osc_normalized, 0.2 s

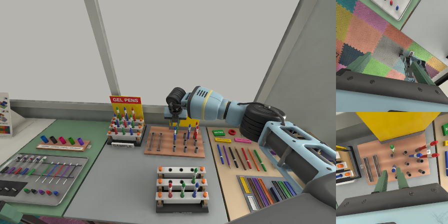R 630 -211 173, 27 -10 -96, -34 -94 0, 25. L 327 382 237, 1 0 -100, 0 -100 0, 110. Base. Head -16 36. Camera 118 -24 649, 78 -22 -59, -27 -96 0

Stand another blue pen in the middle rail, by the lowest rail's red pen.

[-0.002, -0.008, -0.077, 0.003, 0.007, -0.021, 0.55, 0.000, 0.000, 0.000, 0.000, 0.000, 0.000, -1.00, 0.000, 0.000, 0.000, 0.000, 0.000]
